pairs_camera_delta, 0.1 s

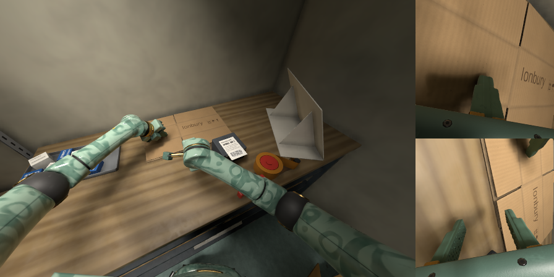R -77 68 588, -23 12 96, -28 -96 5, 60. L -229 -22 734, 31 13 94, 78 -61 -17, 0. Base. Head 3 45. Camera 531, 0 -71 -71

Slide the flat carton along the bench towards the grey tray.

R: position x=+0 y=+0 z=+0 | L: position x=-20 y=+13 z=-8 rotation rx=-0.5 ry=-0.3 rz=+0.2 | base forward=+0 left=+0 turn_left=+0.0
